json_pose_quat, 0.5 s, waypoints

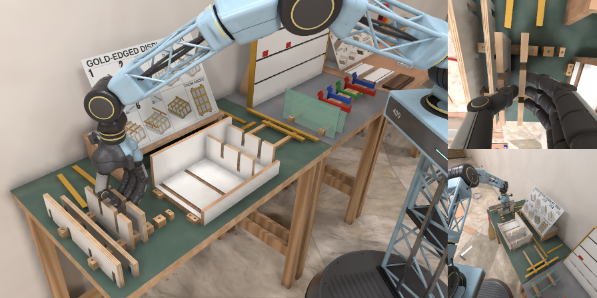R 913 -18 100, 0 -1 -100, -79 -62 0, 10, tips 0 -18 176, 30 14 179, 0 14 178, -30 15 178. Base. Camera 794 799 768, -15 -82 -55, -99 15 3
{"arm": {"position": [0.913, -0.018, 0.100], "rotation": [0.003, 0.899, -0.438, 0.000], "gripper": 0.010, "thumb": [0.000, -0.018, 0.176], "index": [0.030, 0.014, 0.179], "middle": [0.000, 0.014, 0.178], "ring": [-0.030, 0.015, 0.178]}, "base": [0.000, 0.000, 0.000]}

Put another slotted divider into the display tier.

{"arm": {"position": [0.912, -0.018, 0.140], "gripper": 0.000, "thumb": [0.000, 0.002, 0.167], "index": [0.030, 0.003, 0.175], "middle": [0.000, 0.005, 0.174], "ring": [-0.030, 0.004, 0.174]}}
